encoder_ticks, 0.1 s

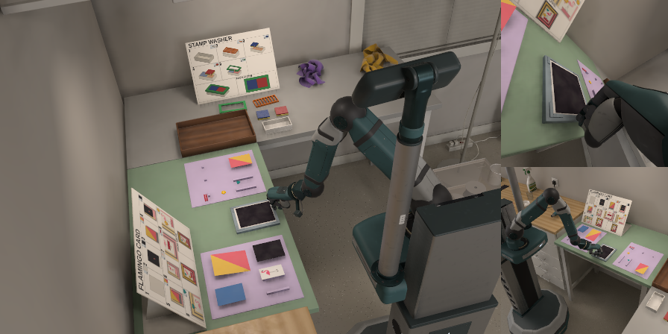R joints -42 45 123 -38 -10, 451 365 25, 24 8 -97, 62 75 21, 0, tips 21 44 80, 17 47 124, 6 44 75. Torso joints 670. Base. Camera -779 618 1360, 74 -11 -67, -22 -97 -9
1569,2560,3443,1621,1932,0,21,44,80,17,47,124,6,44,75,670,0,0,2048

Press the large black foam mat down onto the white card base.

1567,2565,3439,1619,1935,0,21,44,81,17,49,125,6,43,74,670,0,0,2048
